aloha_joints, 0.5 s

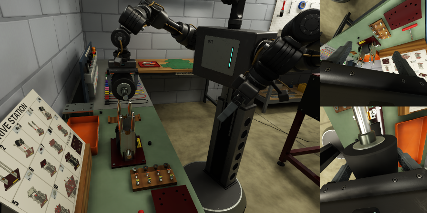R joints 115 0 -120 63 -75 36 -98, 622 -83 1091, 0 0 -100, 94 -35 0, 99. L joints 122 69 -103 123 -69 23 85, 454 332 1122, 19 -43 -88, 92 40 0, 100. Torso joints 764. Camera 951 666 1394, -52 -74 -43, -83 56 4
[2.129, 1.206, -1.805, 2.139, -1.203, 0.403, 1.479, 0.91, 2.006, -0.009, -2.096, 1.092, -1.302, 0.627, -1.711, 0.90, 0.764]

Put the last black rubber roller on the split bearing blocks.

[2.130, 1.216, -1.804, 2.148, -1.203, 0.402, 1.479, 0.91, 1.818, -0.038, -2.077, 1.069, -1.228, 0.458, -1.658, 0.78, 0.765]
